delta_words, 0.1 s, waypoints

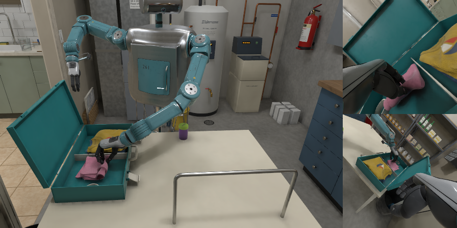R -508 434 1182, 0 100 0, 20 -1 -98, 34, tips 15 23 124, 21 71 125, 4 71 126. L -278 616 788, -32 95 -3, 94 32 9, 5, tips 13 -34 125, 22 -53 126, 4 -54 126. Base. Camera 1477, 1 45 89, 100 -1 0

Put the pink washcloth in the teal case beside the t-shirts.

R right 0 tipaway 0 open 1t500500500i500500500m500500500 L right 4 down 4 tipright 2 close 5t504476491i498514493m501507496 B500501500
